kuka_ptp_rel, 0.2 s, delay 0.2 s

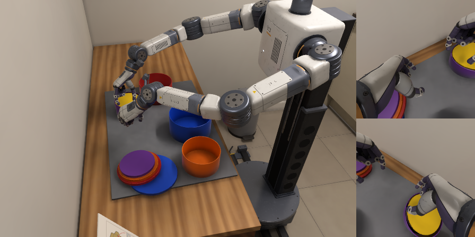R joints 69 32 -75 59 81 -44 19, 730 -175 122, -8 34 -94, 99 16 -3, 40, tips 15 9 125, 15 85 126, 6 43 74, -10 40 66, -22 39 59. L joints 72 12 -82 58 57 -49 54, 722 -18 125, -5 -29 -96, -100 7 3, 40, tips 15 -9 124, 15 -85 125, 6 -44 74, -10 -40 66, -22 -39 60. Torso joints 766. Base. Camera 739 955 935, -17 -75 -64, -97 23 -1

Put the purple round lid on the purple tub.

R: PTP_REL {A1 0.83, A2 -4.72, A3 -2.44, A4 0.14, A5 -6.96, A6 -1.04, A7 11.45}
R: GRIP(43.0)
R: SET_index({index_x 0.0, index_y 1.0, index_z 0.0})
L: PTP_REL {A1 -0.54, A2 4.28, A3 1.37, A4 0.46, A5 3.27, A6 0.03, A7 -6.37}
L: GRIP(43.5)
L: SET_thumb({thumb_x 0.1, thumb_y 1.8, thumb_z 0.0})
L: SET_index({index_x 0.0, index_y -1.6, index_z 0.0})
